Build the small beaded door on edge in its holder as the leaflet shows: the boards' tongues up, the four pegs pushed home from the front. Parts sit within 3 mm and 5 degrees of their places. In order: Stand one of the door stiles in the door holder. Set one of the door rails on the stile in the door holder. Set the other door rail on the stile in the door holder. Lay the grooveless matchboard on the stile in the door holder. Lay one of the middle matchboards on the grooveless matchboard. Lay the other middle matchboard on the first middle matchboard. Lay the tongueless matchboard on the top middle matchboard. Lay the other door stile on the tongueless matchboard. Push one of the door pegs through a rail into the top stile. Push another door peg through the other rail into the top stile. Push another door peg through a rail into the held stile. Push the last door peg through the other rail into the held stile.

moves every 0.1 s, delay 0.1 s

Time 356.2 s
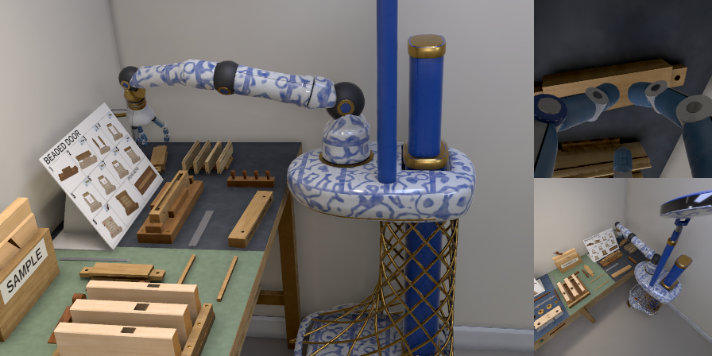C525 R385698767498594534545470585044t500488647i510506647m444532647e462636715

R500517503
R500522504
R500524505
R500522505
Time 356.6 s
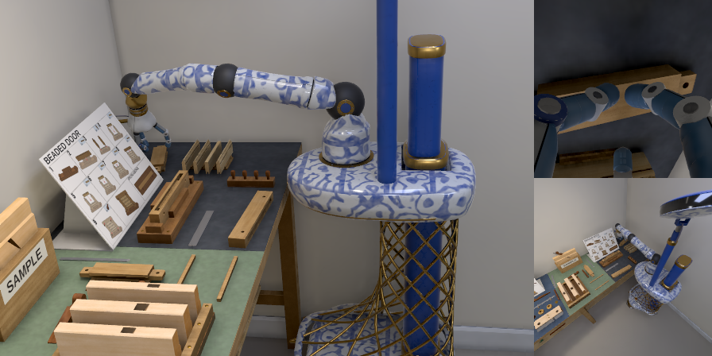C525 R385707768498594534544470585042t500488647i509505647m444532647e461641716

R500518504
R500514503
R500510502
R500507501
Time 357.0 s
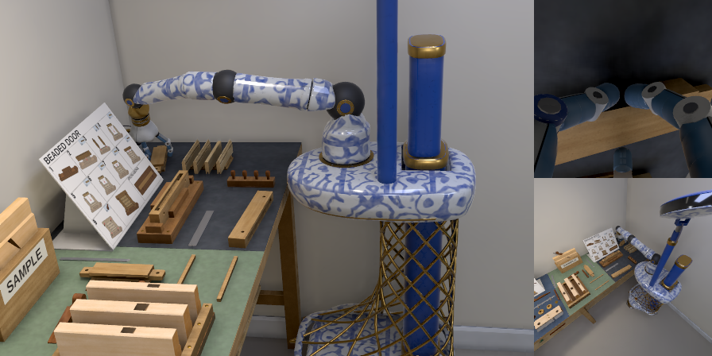C525 R385714769498594534544470585042t500488647i509505647m444532647e461644717

hold
hold
hold
Rm515492501
